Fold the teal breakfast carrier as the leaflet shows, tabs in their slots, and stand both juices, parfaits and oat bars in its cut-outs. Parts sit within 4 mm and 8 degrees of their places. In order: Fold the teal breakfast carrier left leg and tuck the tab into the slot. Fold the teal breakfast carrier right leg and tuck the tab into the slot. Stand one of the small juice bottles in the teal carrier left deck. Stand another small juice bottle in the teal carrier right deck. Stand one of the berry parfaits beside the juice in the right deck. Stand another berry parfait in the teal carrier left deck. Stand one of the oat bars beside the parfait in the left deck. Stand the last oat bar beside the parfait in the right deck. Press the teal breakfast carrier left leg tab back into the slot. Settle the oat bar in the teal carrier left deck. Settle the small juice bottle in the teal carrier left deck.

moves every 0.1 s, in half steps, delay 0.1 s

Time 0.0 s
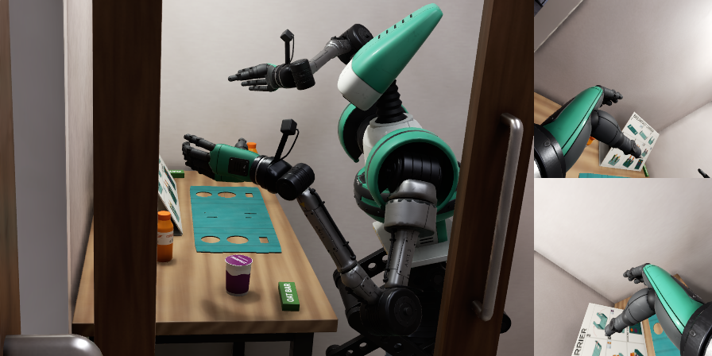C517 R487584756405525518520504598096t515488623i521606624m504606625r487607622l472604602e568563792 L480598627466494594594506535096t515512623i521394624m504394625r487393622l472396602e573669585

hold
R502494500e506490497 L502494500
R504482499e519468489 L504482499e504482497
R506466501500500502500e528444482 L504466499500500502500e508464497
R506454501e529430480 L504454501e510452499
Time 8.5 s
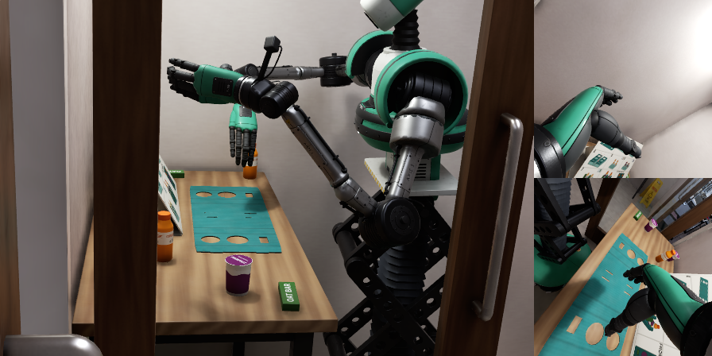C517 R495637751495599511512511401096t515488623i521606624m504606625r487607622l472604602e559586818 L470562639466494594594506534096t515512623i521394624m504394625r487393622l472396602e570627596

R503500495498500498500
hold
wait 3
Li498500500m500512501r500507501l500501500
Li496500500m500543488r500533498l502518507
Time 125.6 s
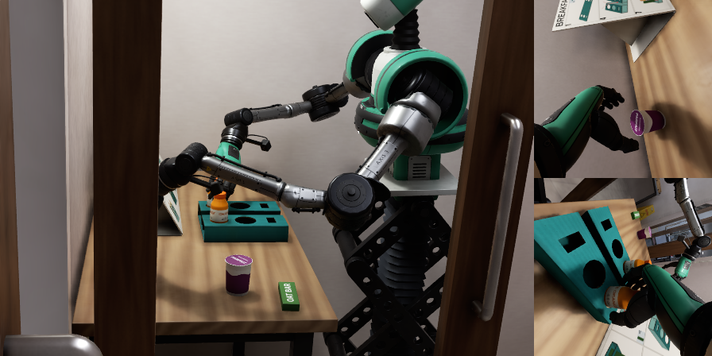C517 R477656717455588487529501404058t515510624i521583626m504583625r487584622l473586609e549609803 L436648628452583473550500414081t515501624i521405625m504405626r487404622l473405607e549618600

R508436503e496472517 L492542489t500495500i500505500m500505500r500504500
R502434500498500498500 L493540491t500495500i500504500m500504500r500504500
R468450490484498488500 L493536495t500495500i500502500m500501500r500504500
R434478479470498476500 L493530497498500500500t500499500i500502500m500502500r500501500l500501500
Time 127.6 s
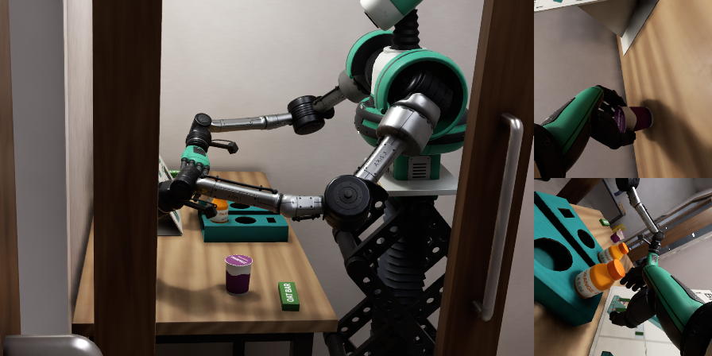C517 R461655710475588460527467410058t515510624i521583626m504583625r487584622l473586609e537615787 L433661626452583471551500414050t516486624i521421625m503421625r487426621l472425609e549620603

L523490507
L546478514500502500500
L572466520e556514470
L591460525500502498500
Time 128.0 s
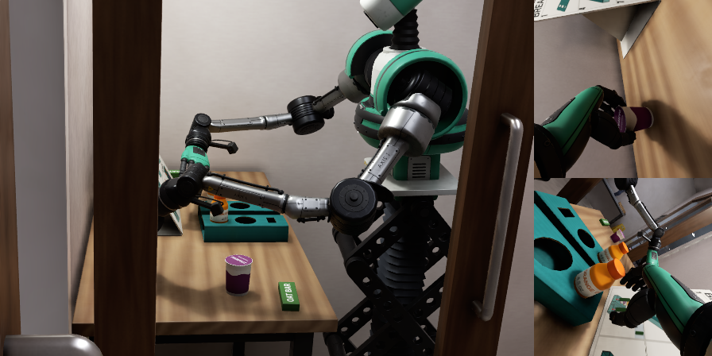C517 R461656710475588460527467410058t515510624i521583626m504583625r487584622l473586609e537615787 L438659627452583472551500414050t516486624i521421625m503421625r487426621l472425609e553621600

L596458533500508498500
L593460541500514500500
L590464550500518498500t499484498m501505499r500501500
L589466554500518498500
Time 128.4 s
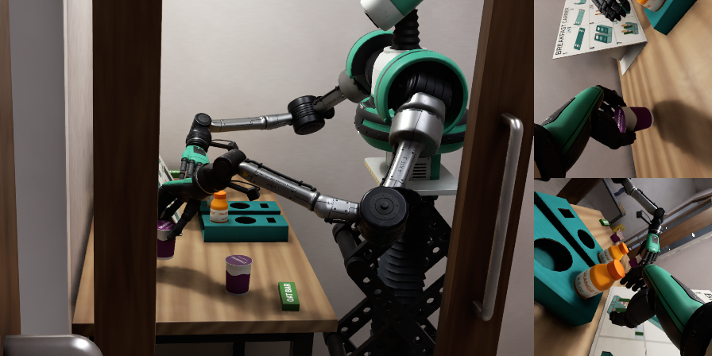C517 R461655710475588460527467410058t515510624i521583626m504583625r487584622l473586609e537615787 L458650634450583475546500411050t516486624i521421625m503421625r487426621l472425609e567621592

L584468563500520498500
L579472570500524498500
L574476576500528498500
L568480581500532498500e505504503
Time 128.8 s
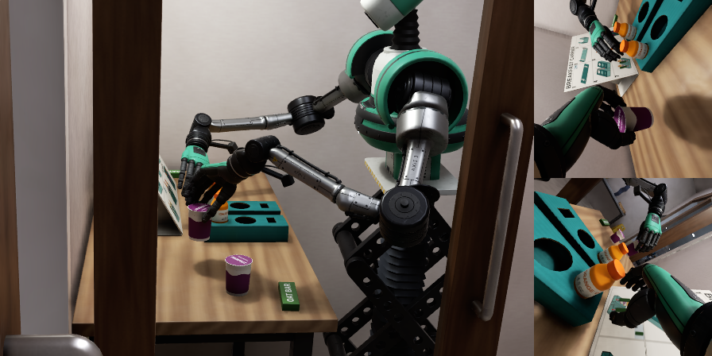C517 R461655710475588460527467410058t515510624i521583626m504583625r487584622l473586609e537615787 L476643647447583482532500405050t515486624i521422625m504421625r487426621l472425609e575619587

L557484589500534498500
L550488596500536498500
L542492599502536500500
L533496600502536500500
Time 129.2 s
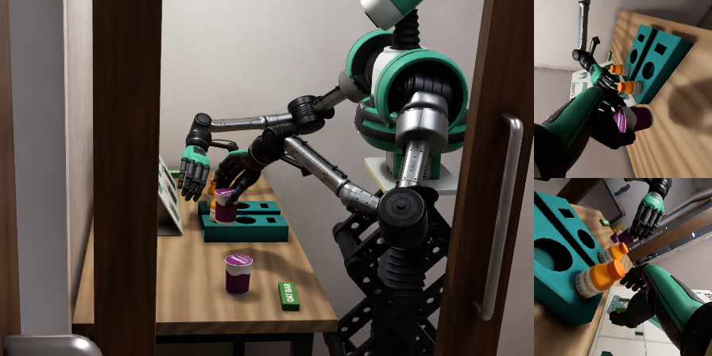C517 R461655710475588460527467410058t515510624i521583626m504583625r487584622l473586609e537615787 L490639666445583495507499400050t515486624i521422625m504421625r487426621l472425609e573621589

L525500602500538498500
L519504602500540498500
L511508604502542500500
L505514604502544500500e443516569
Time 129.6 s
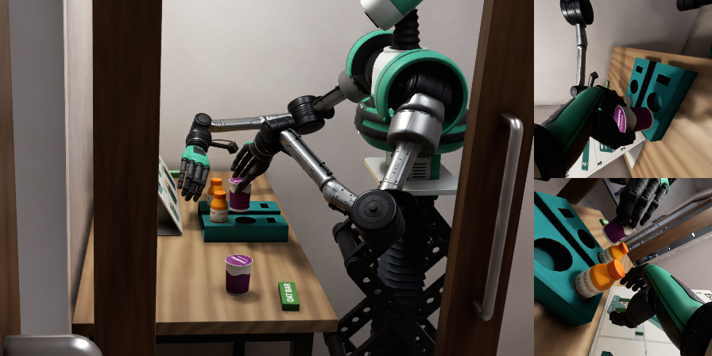C517 R461655710475588460527467410058t515510624i521583626m504583625r487584622l473586609e537615787 L496639689446583511479499402050t515486624i521422625m504421625r487426621l472425609e563625599

L499518603502544500500e442512575
L494522598502542500500e444504575
L491524578502538500500
L492524554502530500500
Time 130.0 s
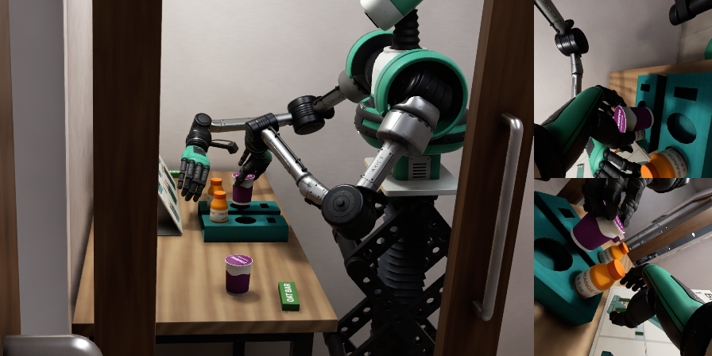C517 R461656710475588460527467410058t515510624i521583626m504583625r487584622l473586609e537615787 L497644712452583528449499414050t515486624i521422625m504421625r487426621l472425609e550627614

L495516525502518500500
L499504506
hold
hold
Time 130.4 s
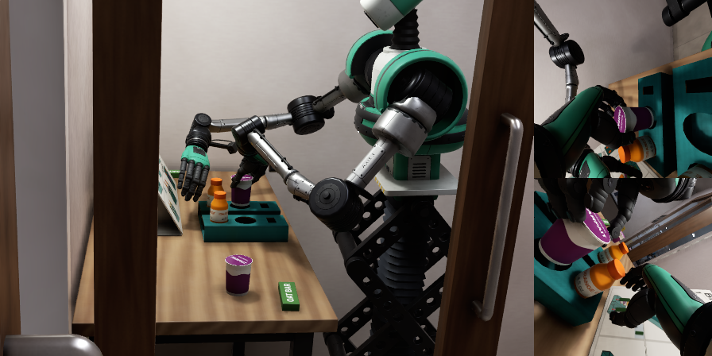C517 R461656710475588460527467410058t515510624i521583626m504583625r487584622l473586609e537615787 L496647719457583535436499423050t515486624i521422625m504421625r487426621l472425609e546627621

hold
L500500500
L500504500
L500508500502500498500
L498508500
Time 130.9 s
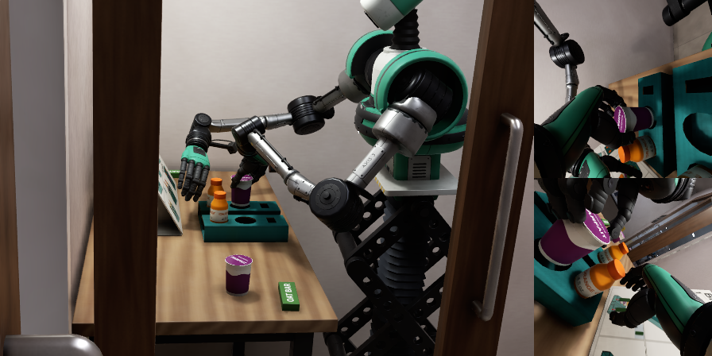C517 R461656710475588460527467410058t515510624i521583626m504583625r487584622l473586609e537615787 L496648719457583535436500423050t515486624i521422625m504421625r487426621l472425609e546627621

L496506503
L499506504
L499506504
L499508504
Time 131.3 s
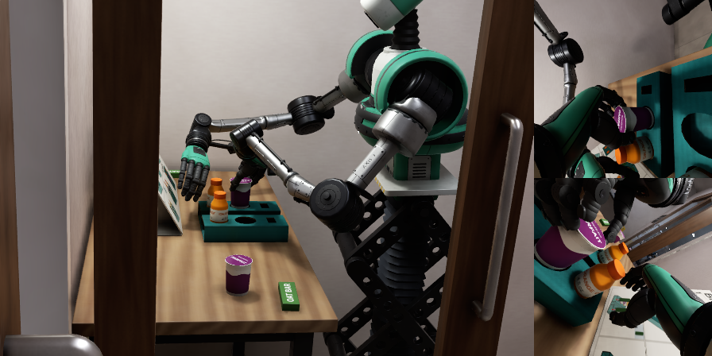C517 R461655710475588460527467410058t515510624i521583626m504583625r487584622l473586609e537615787 L495650720458583536436501423050t515486624i521422625m504421625r487426621l472425609e546627621

L499508504
L500508500
L502506498
L502504498
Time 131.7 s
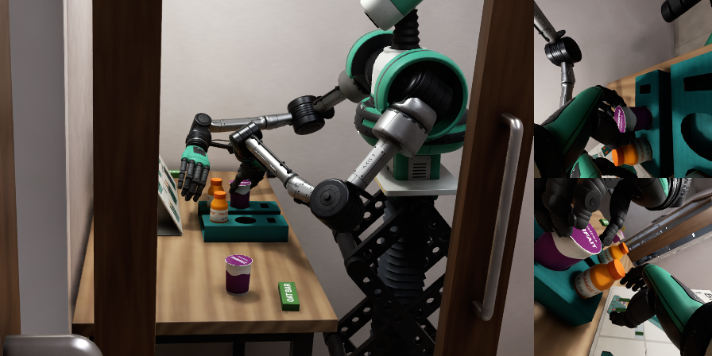C517 R461655710475588460527467410058t515510624i521583626m504583625r487584622l473586609e537615787 L495651721458583536436501423050t515486624i521422625m504421625r487426621l472425609e546628622

hold
hold
hold
L502508500
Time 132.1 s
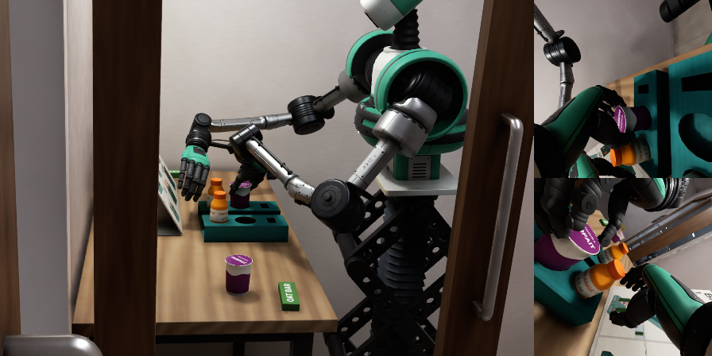C517 R461655710475588460527467410058t515510624i521583626m504583625r487584622l473586609e537615787 L495652720458583536436501423050t515486624i521422625m504421625r487426621l472425609e547628622

L502520500500502500500
L500524500
L500524500
L500524500502500500500
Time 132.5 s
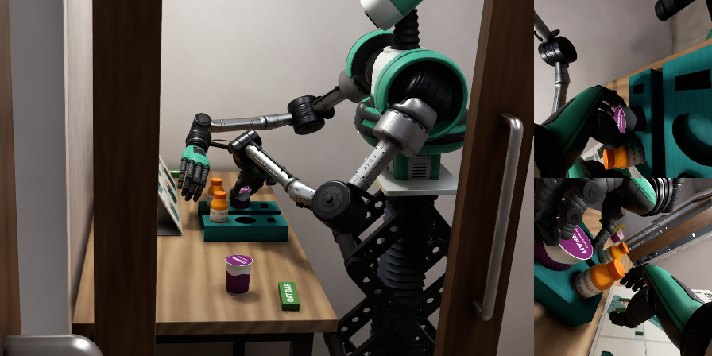C517 R461655710475588460527467410058t515510624i521583626m504583625r487584622l473586609e537615787 L495656720458583536436501423050t515486624i521422625m504421625r487426621l472425609e548628622

L500522500t500487498i500507499m500504499
L500512500t500496500i500502500m500501500r500501500
Lt500501500i500499500m500499500r500499500l500499500
L500506500t501501500i500498500m500499500r500498500l500498500
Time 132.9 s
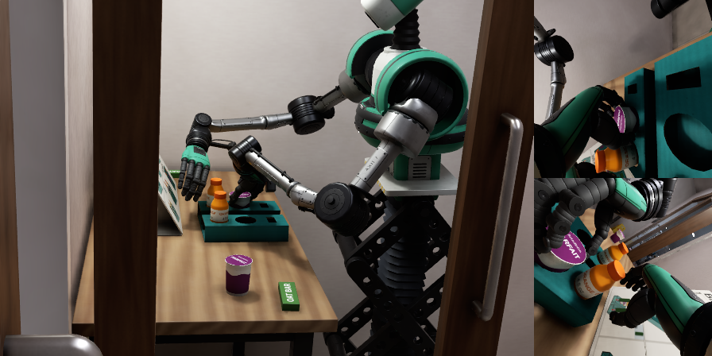C517 R461655710475588460527467410058t515510624i521583626m504583625r487584622l473586609e537615787 L495659720458583537436502424052t514487624i521421625m504421625r487426621l472425609e549629622

Lt501501500i500498500m500498500r500497500l500497500
Lt501502500i500497500m500497500r500497500l500497500
Lt500505500i500494500m500494500r500493500l500493500
Lt500506500i500491500m500494500r500489500l500488500
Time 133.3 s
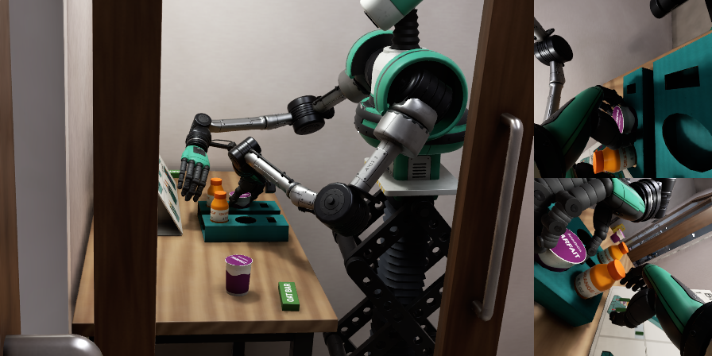C517 R461656710475588460527467410058t515510624i521583626m504583625r487584622l473586609e537615787 L495660720458583537436502424056t515489624i521418625m504418625r487422621l472422609e549630622

Li500495500
Lm500498500l501495499
hold
Ll500499500
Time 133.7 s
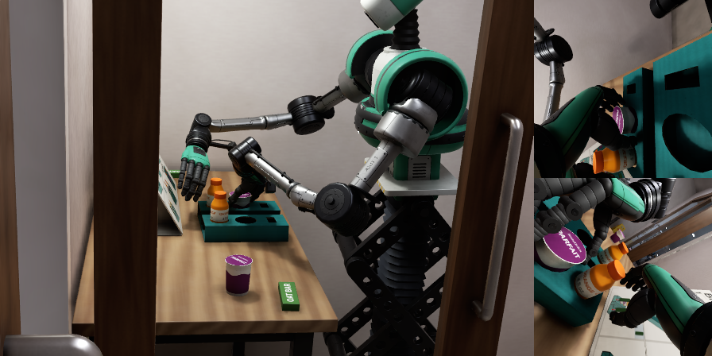C517 R461655710475588460527467410058t515510624i521583626m504583625r487584622l473586609e537615787 L495660720458583537436502424067t515494624i521412625m504413625r487412621l473412609e549630622

hold
hold
R506480485500498502500t500495500i500505500m500505500r500505500l500502500 L504478497
R515460465503496504500t500489500i500511500m500511500r500511500l500506498 L509458495t500499500
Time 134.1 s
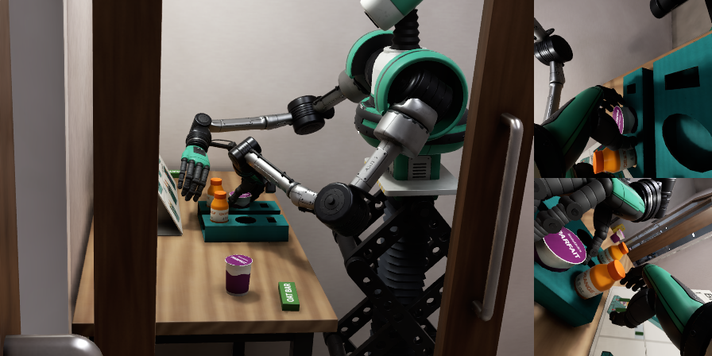C517 R461655710475588460527467410058t515510624i521583626m504583625r487584622l473586609e537615787 L495660720459583537436502424068t515495624i521412625m504413625r487412621l473411609e549630622

R529452435505496507500i500511500m500511500l500506498 L530452486
R539454408508494511500r500506500l500505498e482492488 L556460480
R547460390508492511500m500502500e474492475 L581476472
R548468386508492511500 L596492466
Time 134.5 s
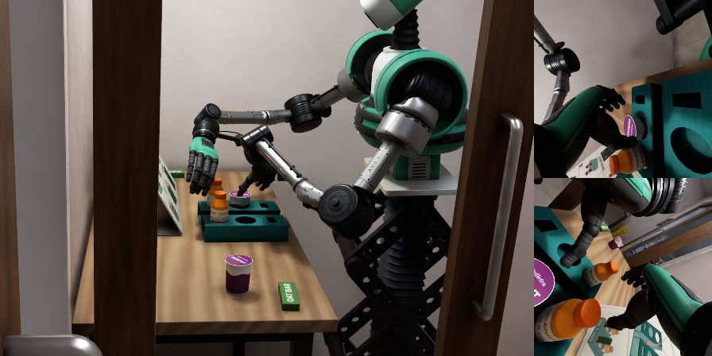C517 R468646694472588463533473410080t515500624i521595626m504595625r487595622l473593607e535613786 L504650717458583537436502423067t515494624i521412625m504413625r487412621l473411609e551629617

R550474386506492513500 L604502465498502498500
R550480386506492513500 L606508465
R550484386506492511500 L602514467
R550486386506492511500 L594520468
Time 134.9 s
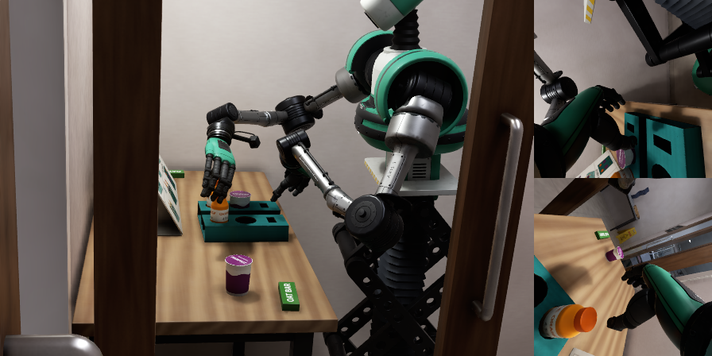C517 R478641669466588466541481411081t515499624i521595626m504595625r487595622l473594607e528613776 L526651709459583537435501424067t515494624i521412625m504412625r487412621l473411609e564630604

R550490384506492511500 L571526476
R550494384506492513500 L544528486e545494477
R550500386506492513500 L521518493
R550506386504492514500
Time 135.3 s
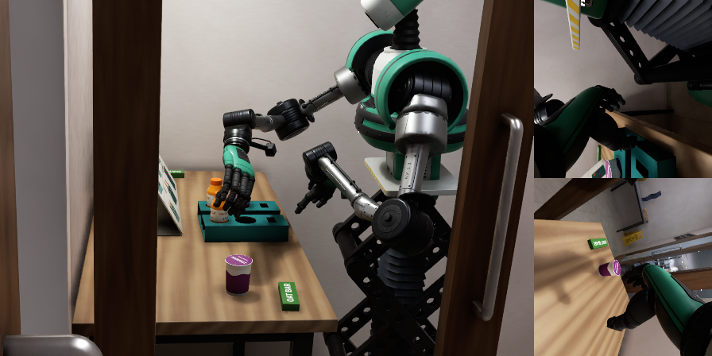C517 R488639643460586469547490412081t515499624i521595626m504595625r487595622l473594607e523613758 L540656704459583537436502424067t515494624i521412625m504412625r487412621l473411609e576628596

R549518388504492514500e499488405
R546528396506492511500e493470412
R534536424503492510500e491462437 L500500500
R520540455501494508500e493468463
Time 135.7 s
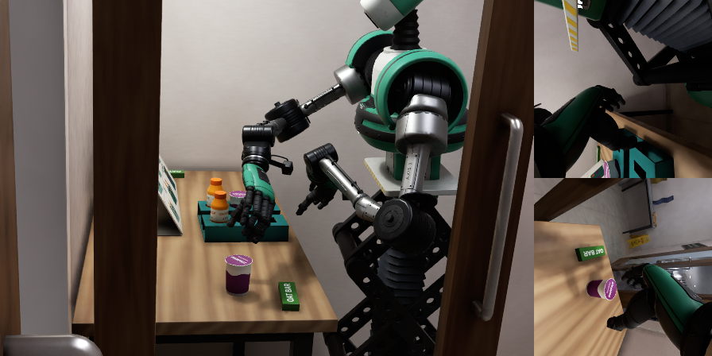C517 R498644620455584470553498415081t515499624i521595626m504595625r487595622l473594607e521609737 L540656704459584537435502424067t515494624i521412625m504412625r487412621l473411609e577628595

R508526483501498504500e495482482
R502510498
hold
hold
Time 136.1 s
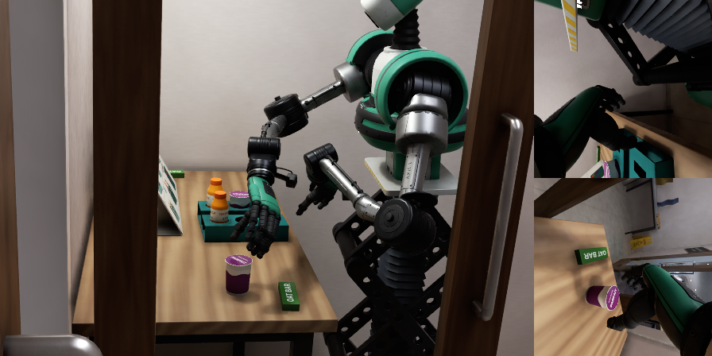C517 R500648616453583470554500416081t515499624i521595626m504595625r487595622l473594607e520604731 L540656704459584537435502424067t515494624i521412625m504412625r487412621l473411609e577627595

hold
hold
R495514495t500506500i500496500m500495500r500496500l500497502e497494492
R492530487500500502500l500496502e498488484
R490536485t500505500i500496500m500495500r500496500e505496481
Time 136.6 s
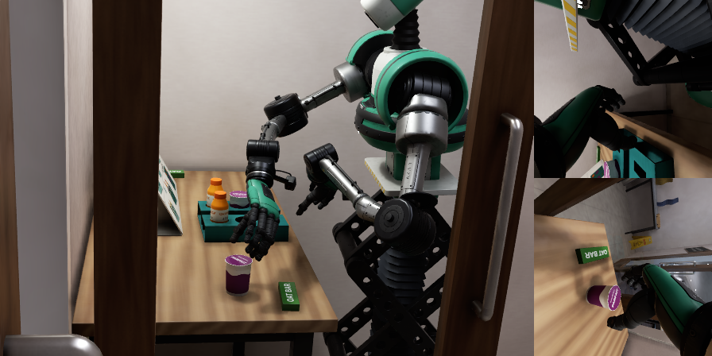C517 R499651615453583470554500416075t515502624i521593626m504592625r487593622l472593608e520604731 L540657704459584537435502424067t515494624i521412625m504412625r487412621l473411609e577627595

R490532489t500503500i500496500m500496500r500496500e510504484
R493532493i500496500
R495526495t500504500i500499500m500499500
R498514498t500509500i500498500m500498500r500499500
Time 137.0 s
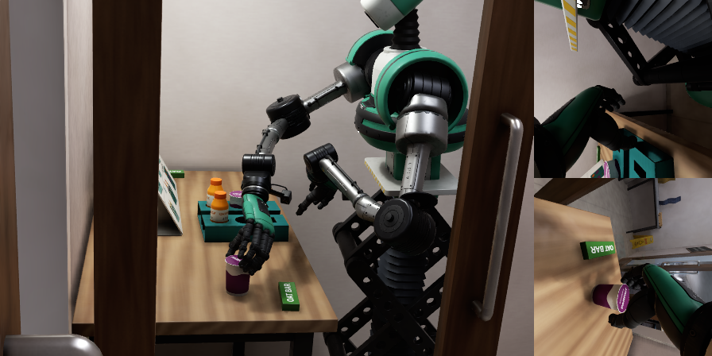C517 R497658613453583470554501416067t515506624i521588626m504588625r487588622l473590609e522604727 L540656704459584537435502424067t515494624i521412625m504412625r487412621l473411609e577627595

Rt499500500i500499500m500499500
hold
Rt500504500i500496500m500495500r500495500l500495500
Rt500504500
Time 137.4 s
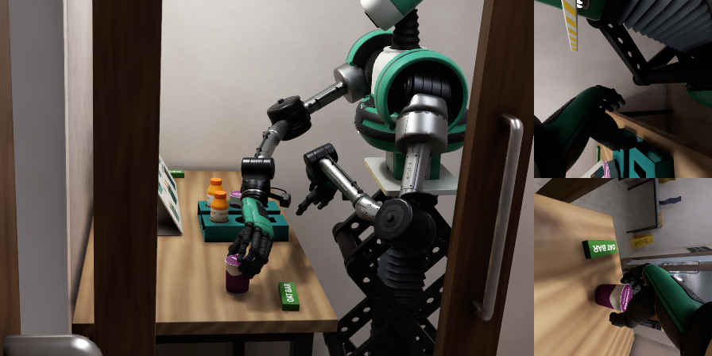C517 R497659612453583470554500416064t515508624i521587626m504586625r487588622l473590609e522605726 L540656704459584537435502424067t515494624i521412625m504412625r487412621l473411609e577627595

Rt500504500i500496500m500495500r500495500l500495500
Rt500504500i500496500m500495500r500495500l500495500
Ri500495500m500501500r500495500l500495500
Rt500499500i500495500m500501500r500495500l500495500
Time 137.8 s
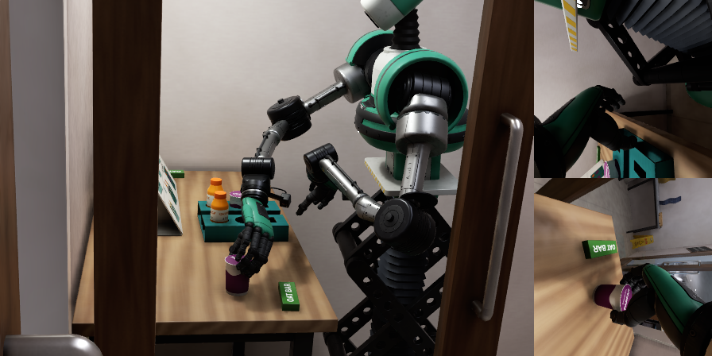C517 R497659612453583470554500416053t515513625i521581626m504581626r488581622l473582609e522605726 L540656704459584537435502424067t515494624i521412625m504412625r487412621l473411609e577627595

Rt500501500i500499500m500498500r500496500
Rt500508499i500497499m500496499
Rt501516498i500494499m500495499
R500500500t501517498i500493499
Rt501516498i499491499m500494499r500498500l500498500
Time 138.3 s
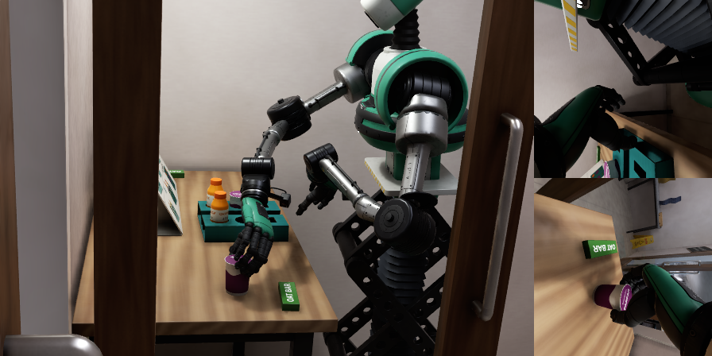C517 R497659612453583470554500416051t515514624i521580625m504581625r488576622l473578609e522605726 L540656704459584537435502424067t515494624i521412625m504412625r487412621l473411609e577627595

Rm500493499
Rr500497499
Rr500497499
hold
R501486506
R500464516
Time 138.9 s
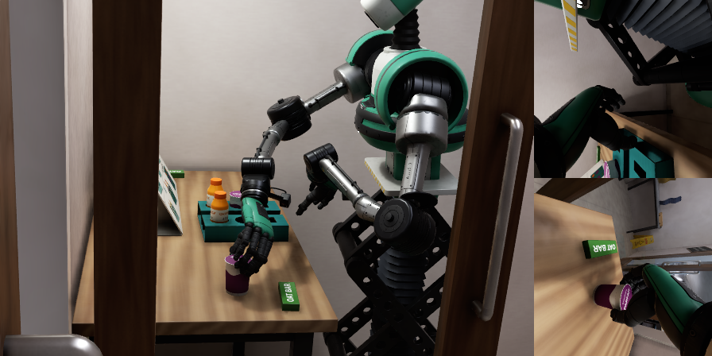C517 R497659612453583470554501416050t515515624i521580625m503580625r487575621l473576609e522605726 L540656704459584537435502424067t515494624i521412625m504412625r487412621l473411609e577627595

R499446538t499516497r500499500
R500442571
R499448595
R499460605500498498500
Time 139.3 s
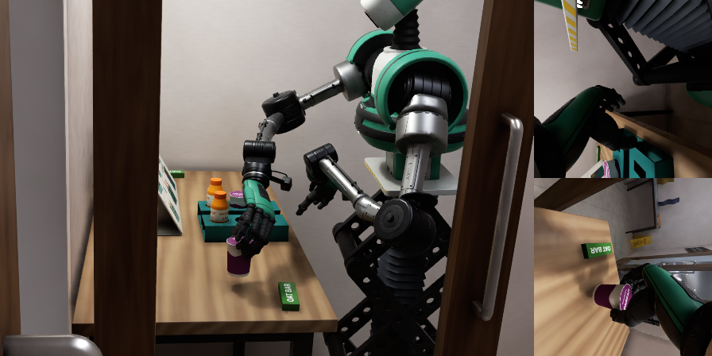C517 R497649621452583470554501416050t516515624i521580625m503580625r487575622l473576609e518602737 L540656704459583537435502424067t515494624i521412625m504412625r487412621l473411609e577627595

R499472609e490486611
R500480613e500484611 L500500500
R500488613e512488611
R500492613e521486608
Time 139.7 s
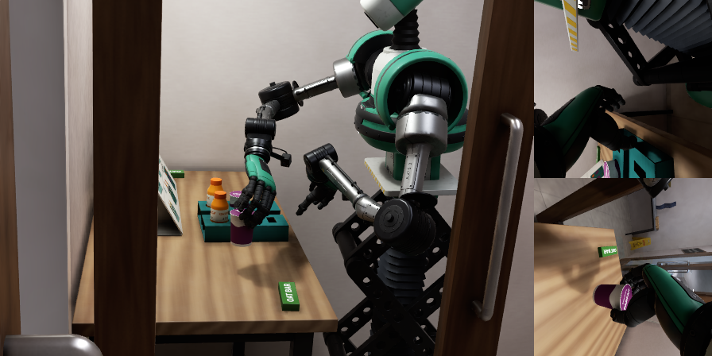C517 R497643644453582469555500416050t516515624i521580625m503580625r487575622l473576609e516600761 L540656704459584537435502424067t515494624i521412625m504412625r487412621l473411609e577627595

R500496615
R500500615502498498500
R502506615
R500510613
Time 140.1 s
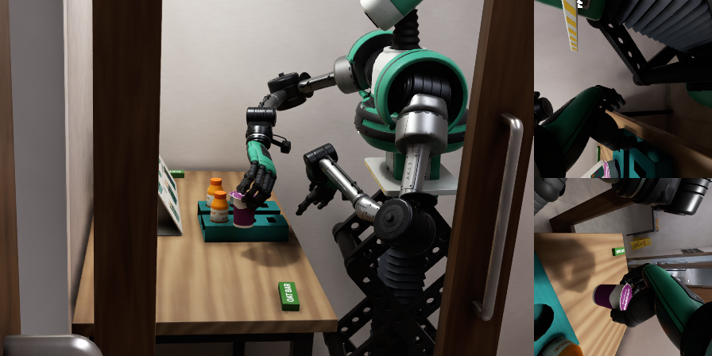C517 R498641669453582469555500417050t516515624i521580625m503580625r487575622l473576609e523597784 L540656704459584537435502424067t515494624i521412625m504412625r487412621l473411609e577627595

R500514599t498516498m501494499r501498500
R501522579500498500500
R501520550
R499510520
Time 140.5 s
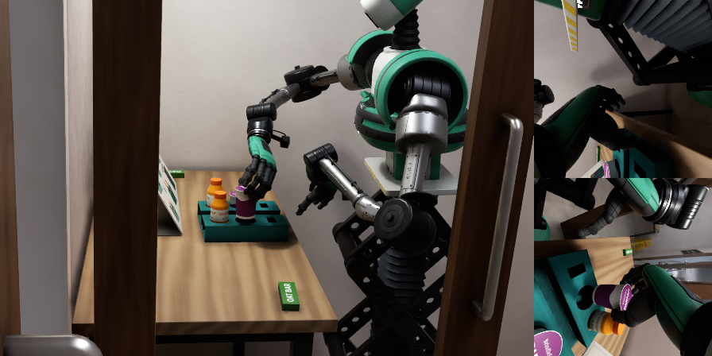C517 R498645690453582468556500417050t515515624i521580625m504580625r488575622l473576609e535594801 L540656704459584537435502424067t515494624i521412625m504412625r487412621l473411609e577627595

hold
hold
hold
hold
